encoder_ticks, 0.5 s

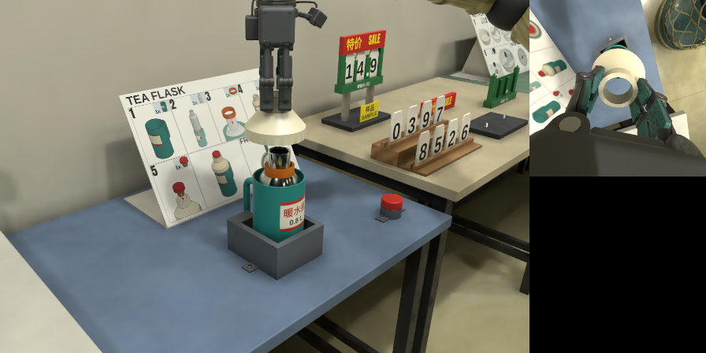R joints 123 47 79 102 -65 -98 -160, 694 -211 323, 0 1 -100, -56 83 1, 53. Torso joints 460. Camera 270 486 546, 49 -77 -42, -84 -54 0
3446,2583,2946,3209,1305,931,232,53,460

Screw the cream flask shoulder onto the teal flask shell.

3441,2611,2943,3241,1297,931,166,43,460
